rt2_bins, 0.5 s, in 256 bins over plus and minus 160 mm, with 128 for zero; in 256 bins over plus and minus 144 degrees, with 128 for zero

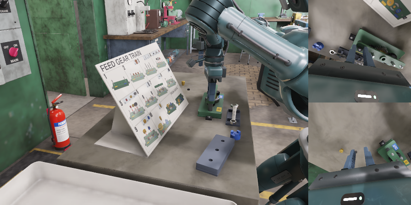R 380 -349 987, 1 0 -100, -84 54 0, 26. L 315 -48 941, 0 0 -100, 23 -97 0, 22. Base. Camera 260 812 1274, 29 -88 -39, -95 -30 -2

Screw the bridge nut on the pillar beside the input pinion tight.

0 128 128 128 128 128 128 194 128 128 128 128 128 156 204 128 128 128
